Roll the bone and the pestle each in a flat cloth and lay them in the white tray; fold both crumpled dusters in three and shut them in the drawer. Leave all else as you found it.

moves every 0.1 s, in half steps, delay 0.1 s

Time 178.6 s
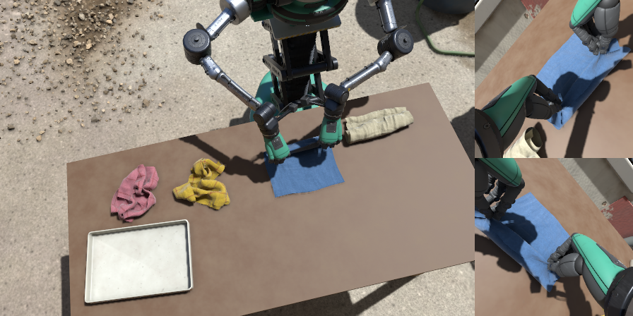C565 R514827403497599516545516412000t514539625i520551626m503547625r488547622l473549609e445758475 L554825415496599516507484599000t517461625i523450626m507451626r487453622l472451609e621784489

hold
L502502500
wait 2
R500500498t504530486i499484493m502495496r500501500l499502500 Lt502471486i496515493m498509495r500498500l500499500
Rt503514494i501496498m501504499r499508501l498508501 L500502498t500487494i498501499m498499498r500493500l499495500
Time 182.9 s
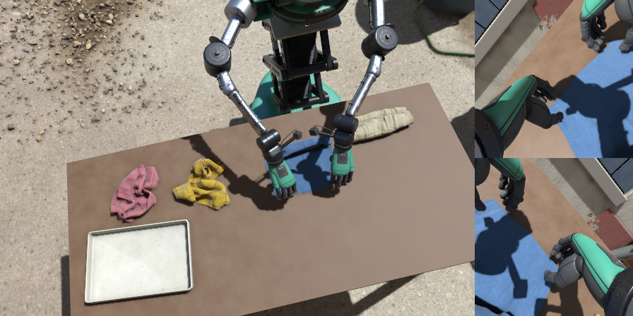C565 R517829373500600500545500411035t515521624i521571625m504572625r487572622l472574609e462763464 L562829383500600500506500600035t515478624i521428626m504428625r487427622l473426609e602772482

hold
R500502502 L500502502
R500504502 L502504502
R500510502 L502510502e500496498
R500512502 L502512500e500496498
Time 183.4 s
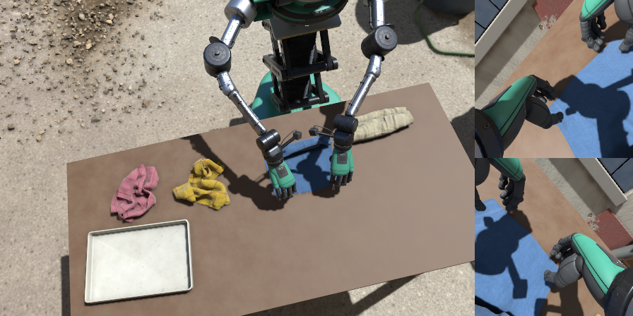C565 R517830373500600500545500411035t515521624i521571625m504572625r487572622l472574609e462763465 L562829383500600500506500600035t515478624i521428626m504428625r487427622l473426609e602772482

R500516502 L500514502e498498500
R500516502 L500516502
R500510502 L500510502
R500506502 L502508502e502496498
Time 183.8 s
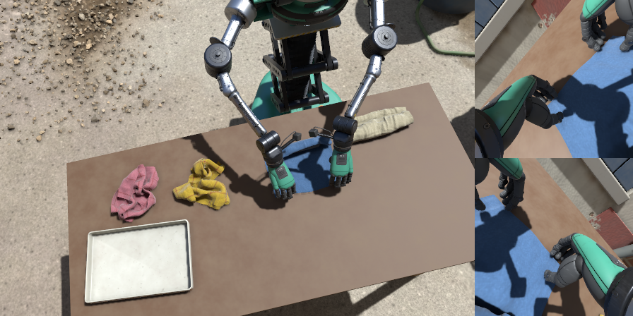C565 R517833374500600500545500410035t515521624i521571625m504572625r487572622l472574609e463764465 L562832383500600500506500600035t515478624i521428626m504428625r487427622l473426609e602772482

R500502500
hold
hold
hold
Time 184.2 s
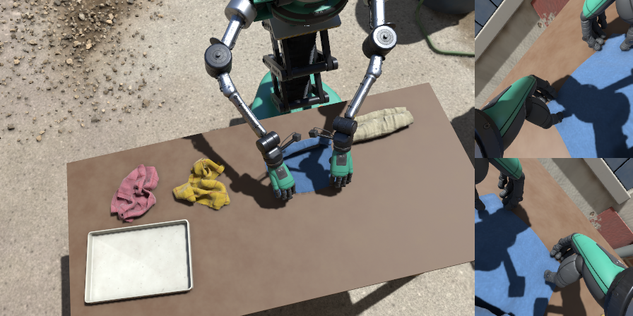C565 R517834374500600500545500410035t515521624i521571625m504572625r487572622l472574609e463764465 L562833383500600500506500600035t515478624i521428626m504428625r487427622l473426609e602771482

R500500502 L500500502
R500502502 L500504500
R500506500 L500506500
R500506500 L500506500
R500506500 L500504502
R500504500 L500506502
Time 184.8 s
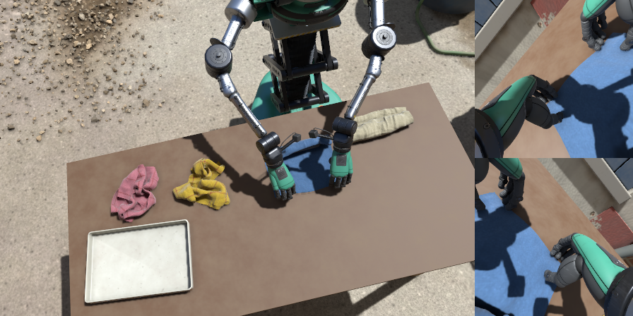C565 R517835374500600500545500410035t515521624i521571625m504572625r487572622l472574609e463765465 L562834383500600500506500600034t515478624i521429626m504428625r487427622l473426609e602772482

R500506500 Li500499500
R500506500
R500508500
hold
Rt500501500
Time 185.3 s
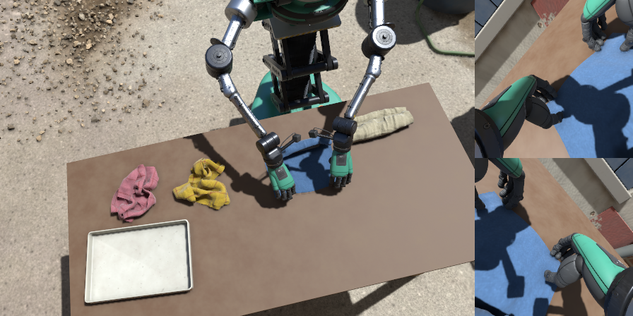C565 R517835374500600500544500410035t515521624i521571625m504572625r487572622l472574609e463765464 L562834383500600500506500600035t515478624i521428625m504428625r487427622l473426609e602772482

Ri501501501
Rt500501501
hold
Lt500501500
Rt500504500i500497500m500498500r500497500l500497500 Lt500498500i500503500m500502500r500503500l500503500
R500510502t500507500i500494500m500496501r500494500l500494500 Lt500495500i500505500m500505500r500505500l500505500
R499508504i500494499m500496500 L500506502r500505500
Rt500507499i500493499m500495500r500494500l500495500 L499506504t500496500i500505500m500505500r500505500l500505500
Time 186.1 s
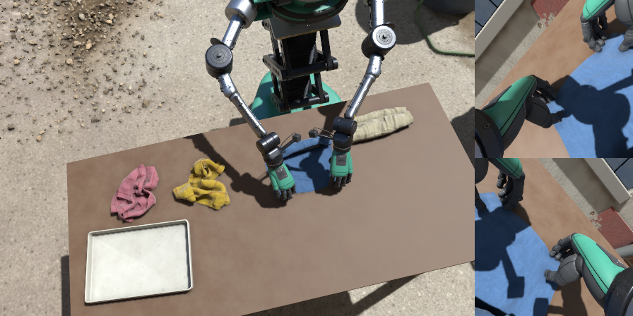C565 R517835374500600500544500410029t515524625i521568626m504569626r487568622l472570609e463765464 L562834383500600500506500600029t515475624i521431625m504431625r487431622l473430609e602772482

R497508503t501507499i500494500m500495500r500494500l500495500 L499506504t500496500i500505500m500505500r500505500l500505500
Rt501507499m500495500r500494500l500495500 L499506504t500496500i500505500m500505500r500505500l500505500
R497506503i500496500m500495500r500494500l500495500 L501508504t500496500i500505500m500505500r500505500l500505500
R499508504t500504500i500495500m500495500r500494500l500495500 L501506504t500496500i500505500m500505500r500505500l500505500
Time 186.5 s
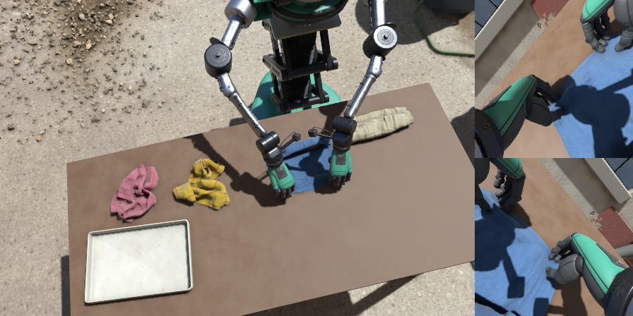C565 R517835375500600500545500410017t515531624i521561626m504563625r487561622l472564609e462765465 L561834384500600500506500600019t515471624i521436625m504437625r487437622l473436609e603772482

R499508506t500504500i500495500m500495500r500494500l500496500 L501506504t500495500i500505500m500505500r500505500l500505500
Rt500504500i500495500m500495500r500494500l500495500 L501506504t500495500i500506500m500505500r500505500l500505500
R497508503t501505500i500495500m500495500r500494500l500495500 L501506504t500495500i500506500m500505500r500505500l500505500
R497508503t501505500i500495500m500495500r500494500l501495500 L501508504t500495500i500506500m500505500r500505500l500505500
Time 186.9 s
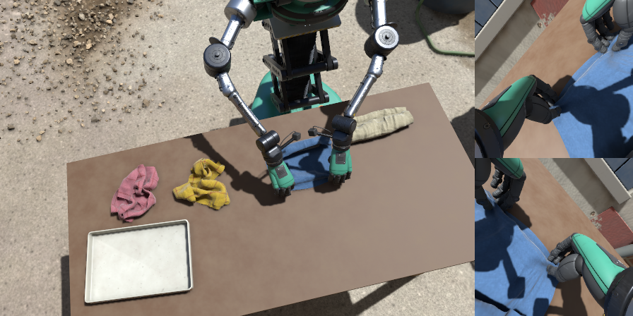C565 R517835375500600500545500411007t514534624i521555626m504557625r487554622l472558609e462765465 L561834385500600500506500600008t515466625i521442626m504444625r487443622l473442609e604772482

R497508505t501505500i500494500m500495500r500494499l501495500 L501508504t500495500i500507500m500505500r500506500l500505500
Rt500506500i500494499m500495500l500495500 L501508504t500495500i500507499m500505500r500506500l500505500
R497508503t500506500i499494498m500494500l500495500 L501508504t500494500i500508498m500505500r500506500l500505500
R497508503t500502500m500494500 L501506504t500493500m500505500
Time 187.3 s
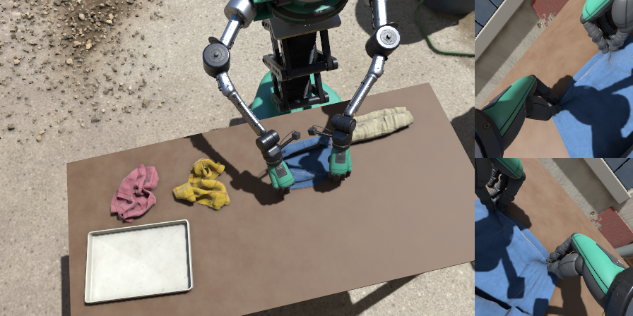C565 R517835376500600499545499410000t515538625i522551626m504552626r487547621l472552609e461765466 L561834385500600500506500600000t515461625i521447626m504449626r487451622l473448609e605772482

Rt502513496i499491497m501496498 Lt500494499i500504498m500501499
Rt503525490i498485494m501494496 Lt501485494i499510496m501505497
Rt504534484i497481491m501492494 Lt503474489i498516494m501508496
Lt504467484i497521491m501510495
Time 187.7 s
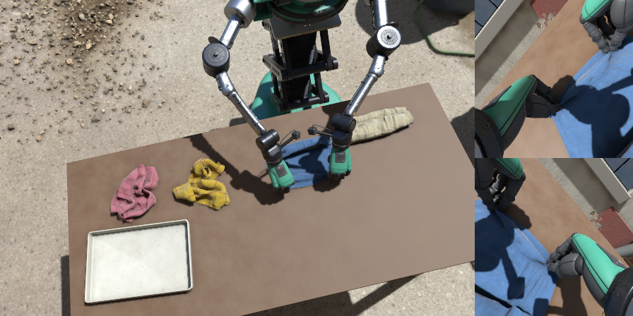C565 R517835376500600500545500411000t514539625i520550626m504550626r487547621l472549609e461765466 L561834386500600500506500600000t515460625i522447626m504450626r487453622l473451609e606772482

hold
hold
Lt504467484m501509495
Rm501491496
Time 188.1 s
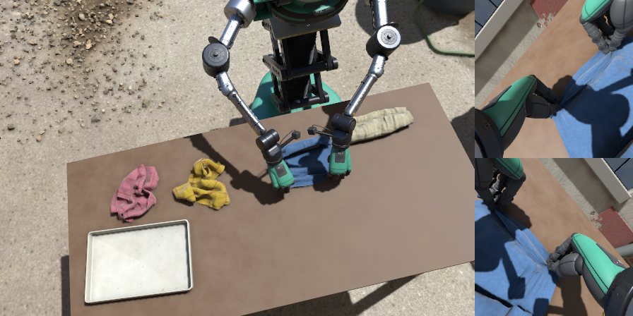C565 R517835377500600500545500411000t514540625i523549625m504550625r487547621l472549609e461765466 L561834386500600500506500600000t515460625i522448626m504451626r487453622l473451609e606772482

hold
hold
R496504499 L500502500
R496498501 L500498502
R497490503 L499490506
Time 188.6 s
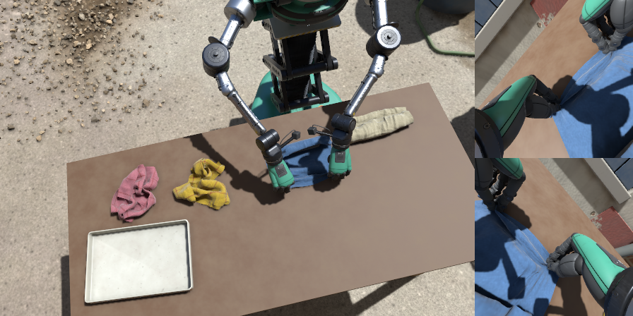C565 R517835377500600500545500411000t514540625i523549625m505550625r487547621l472549609e461765466 L561834386500600500506500600000t515460625i522448626m506451626r487453622l473451609e606772482

R496480507 L500480510
R496468511 L499470512
R497462512 L497464514
R497462512 L495464515
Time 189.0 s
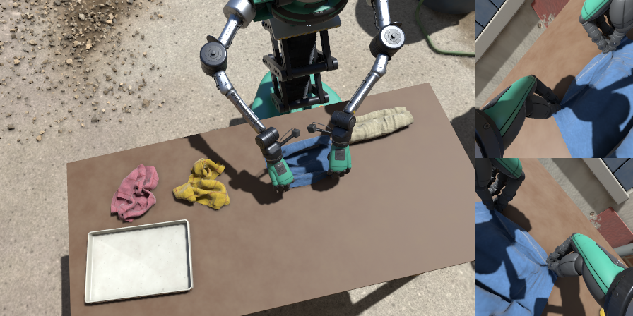C565 R516832378500600500545500410000t514541625i523549625m505550626r487547621l472549609e458763467 L561831387500600500506500600000t515460625i522448626m506451626r487453622l473451609e610771482

R497466514 L494466517
R497466516 L494468519
R496466518 L496468520
R495468522 L495470523
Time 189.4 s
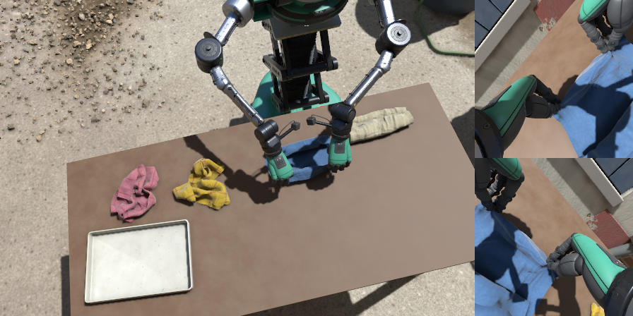C565 R516825380500600500544500410000t514541625i523549625m505550626r487547621l472549609e455761468 L560824391500600500506500600000t515460625i522448626m506451626r487453622l473451609e614769482

R493470523 L495470523
R493472523 L493470523
R493472523 L493470523
R495474525 L493472525e516482499
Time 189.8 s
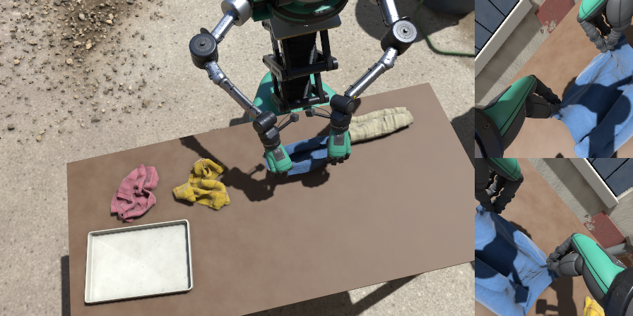C565 R515818385500600500544500410000t514541625i523549625m505550626r487547621l472549609e451758471 L558818395500600500506500600000t515460625i522448626m506451626r487453622l473451609e618767483

R494474527 L494474527
R492476529e478484518 L494476529
R491480531 L491480533
R491484533 L491484533
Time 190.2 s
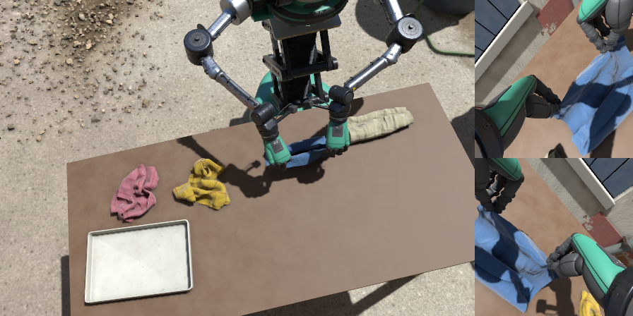C565 R514813390500600500545500410000t514541625i523549625m505550626r487547621l472549609e446756474 L557812400500600500506500600000t515460625i522448626m506451626r487453622l473451609e622765483

R490486535 L490486535
R492486535 L492486535
R490488535 L490488535
R490492535500500500500 L492492535
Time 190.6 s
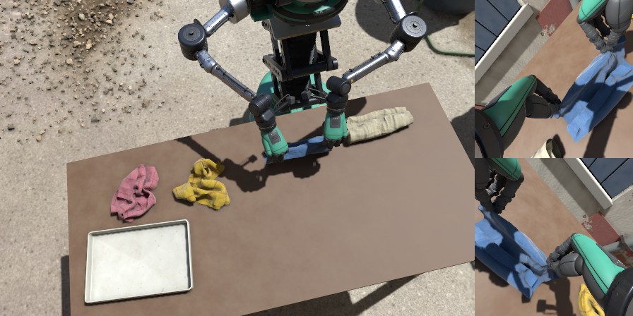C565 R512810397500600500545500410000t514541625i523549625m505550626r487547621l472549609e442755479 L555809407500600500506500600000t515460625i522448626m506451626r487453622l473451609e625764484

R490496535498500500500 L490496537498500500500
R490500537 L490500537
R490504537498500500500 L490504539498500498500
R490506537498500500500 L492506537498500498500
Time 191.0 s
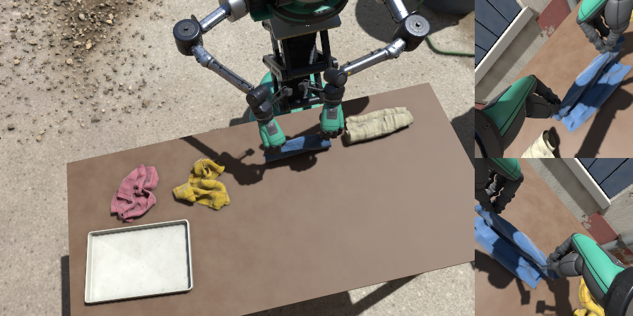C565 R510809404500600499544499410000t514541625i523549625m505550626r487547621l472549609e437755484 L553808414500600499506501600000t515460625i522448626m506451626r487453622l473451609e628764485

R490508537496500499500 L490508537498500500500e509500504
R490510535 L492510535496500499500
R490514535496500499500 L492512535496500499500
R493518533497500497500 L493518533496500499500
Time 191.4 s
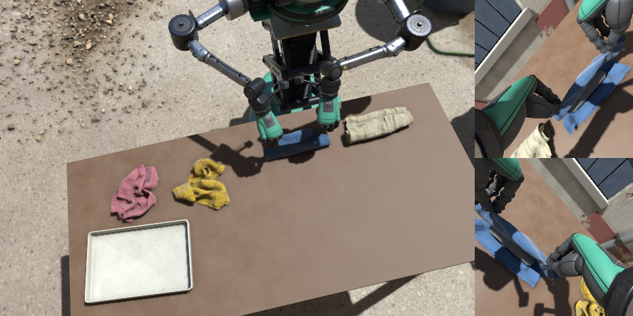C565 R508811411500600496544496410000t514541625i523549625m505550626r487547621l472549609e433755490 L551810422501600497506503600000t515460625i522448626m506451626r487453622l473451609e630765486

R491522531495500497500 L491522531496500499500
R492524529 L492524529495500497500
R492526527494500499500 L492526529494500499500
R495528525494500499500 L495528525494500499500
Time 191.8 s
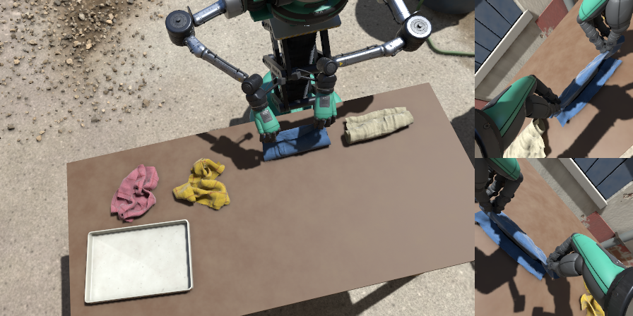C565 R506815417502600493544493411000t514541625i523549625m505550626r487547621l472549609e430756496 L550814428502600493506507600000t515460625i522448626m506451626r487453622l473451609e631768487

R495532522494498499500 L495530522494500499500
R494532517494500499500 L496532518e500510502
R495534515494500499500 L497534516494500499500
R497536512494500499500 L497534512494500499500
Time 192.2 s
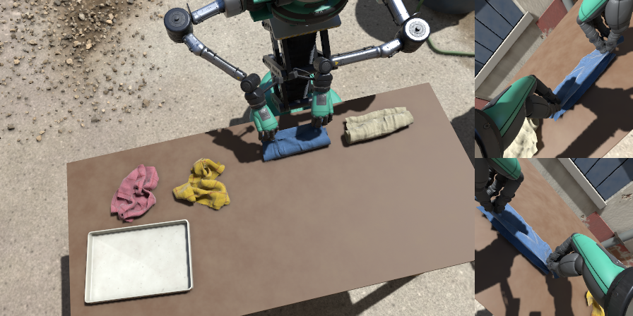C565 R505821421503599489545489411000t514541625i523549625m505550626r487547621l472549609e428756499 L549820432503599489506510599000t515460625i522448626m506451626r487453622l473451609e631771488

R498538508494500499500 L498536510494500499500
R499536504494500499500 L499536504495500497500
R500536500 L500536500
R500534498496500499500 L500532498496500499500
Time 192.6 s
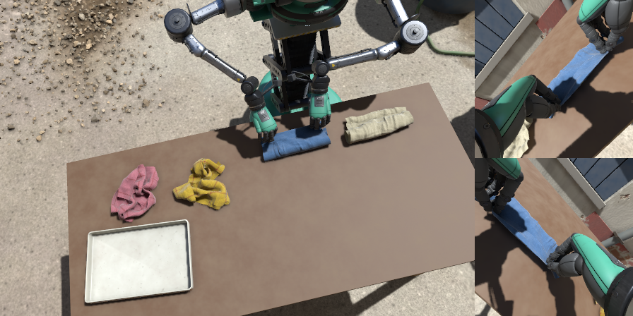C565 R505829423504599485544485412000t514541625i523549625m505550626r487547621l472549609e427758500 L548827434504599485506515599000t515460625i522448626m506451626r487453622l473451609e630774488

R501528496 L500528498
R501520496 L503518497
R501510496 L502512498
R498506500
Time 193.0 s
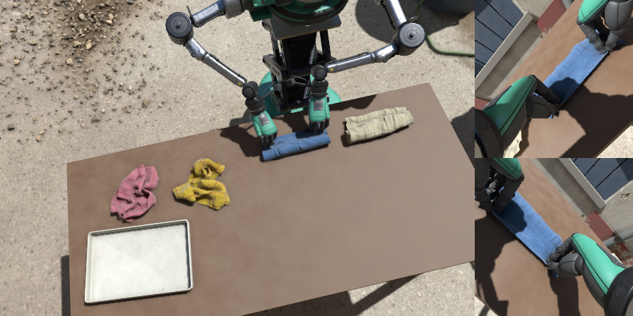C565 R505834422504598483544483412000t514541625i523549625m505550626r487547621l472549609e428760498 L548833433504599484506516599000t515460625i522448626m506451626r487453622l473451609e629777489

L500502500
hold
R498502500
hold
Rt505530485m500491495 Lr500499500
R498502500502500500500t503520491i497491496m499497497r500505501l499504501 L500500500502500500500t502478490i498512495m499504497r500495500l499496500
R498502502506500501500t502501497i499508501m499508499r499514501l499510501 L500500502506500501500t501497497i499496500m498491500r500488500l498490501
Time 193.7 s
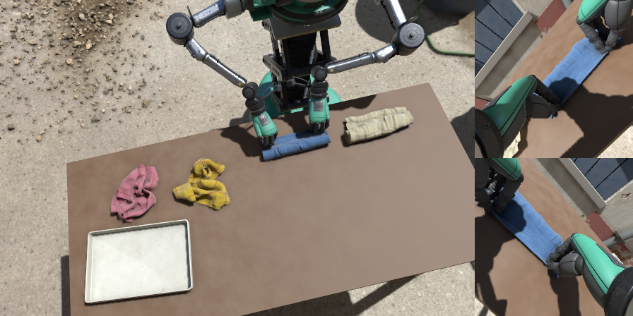C565 R505835422504598483544483412000t514541625i523549625m505550626r487547621l472549609e429760498 L549834433504599484506516599000t515460625i522448626m506451626r487453622l473451609e629777489

R497502503510500502500t501487500i500515501m500510500r499516500l501514500 L499498504510500502500t500512499i499488499m499488500r500486500l499484500e501490496
R499498504511500504500t501483501i500515500m501514500r501511500l500512500 L499498504512500501500t500515500i500486500m499484501r500485500
R501496504513500505500t501484501i499515499r501508500l501506499 L499498504512502501500t499515501i500487499m500489500r500492500l501494499
R501498506515500505500t500488501i499506499m500506500l500506500 L497498503514502503500t500506500i500495499r500495500l501495500
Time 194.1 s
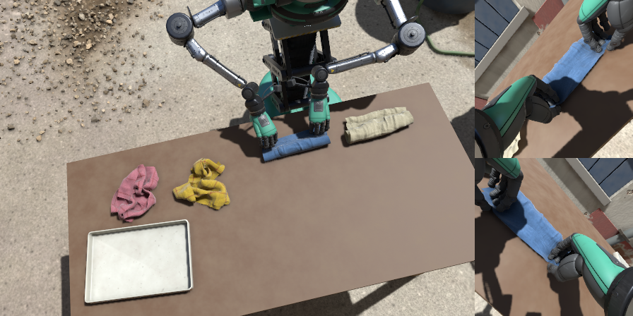C565 R505835423503599488544488411012t515534623i522562626m504561625r487562622l472563610e429760498 L548834434504599489506511599014t515467624i521438626m504439626r487439622l472436610e629776489

R501500506514500503500t500492501i500501500e507492487 L497498503514500503500t500501500i500500499m500499500r500498500
R499498504513500505500t500497500 L499498506514500503500
R499496504513500505500t500502500 L499498506514500503500
R501498506513500505500t500504500i500499500 L499500504514500503500
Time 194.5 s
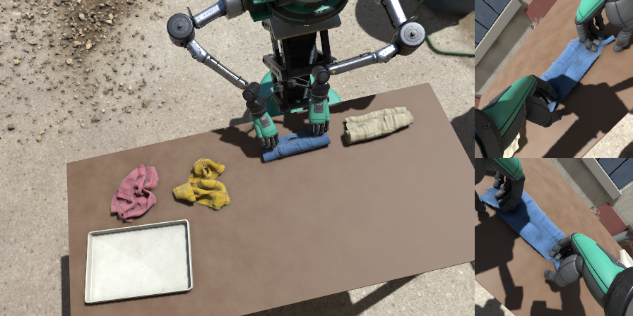C565 R505835424500600498545498410030t515522625i521567626m504567625r488566622l472568610e430758495 L548833435502600499506501600025t515473624i521433625m504434625r487434622l473432609e629775488

R501498504512500503500t500504500 L497500503512500503500
R500498502508500502500 L499500504508500500500
hold
hold
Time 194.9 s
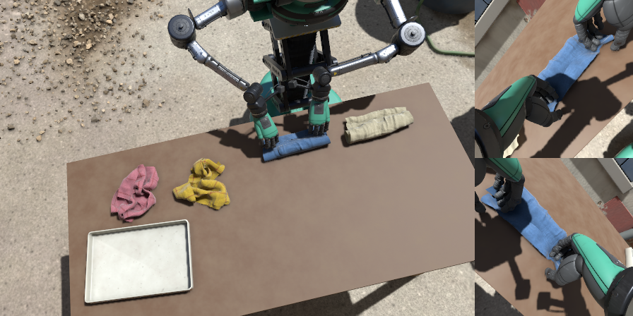C565 R505834425497600506544507411025t515527624i521567626m504567625r487567622l472568610e431758493 L548834436501600507506493600024t515473624i521433625m504434626r487433622l473431609e629775488

hold
R499500504 L500500502
R498500508 L499500506
R497500516 L497498514
R495498522 L495498522
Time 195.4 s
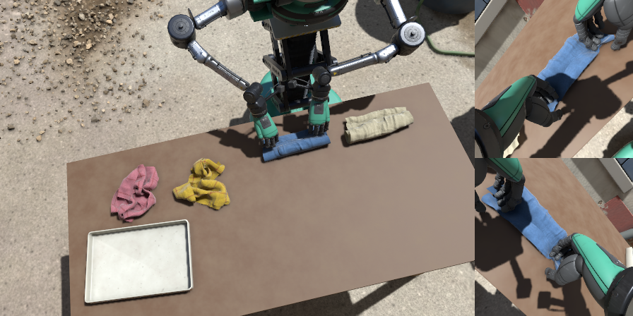C565 R505834426497600506545507411025t515527624i521567626m504567625r487567622l472568610e431758494 L548834436501600507506493600024t515473624i521433625m504434626r487433622l473431609e629775488

R494498527 L496498528
R494498529 L495498532
R496496530 L497496532
R498492528 L500492529498500500500
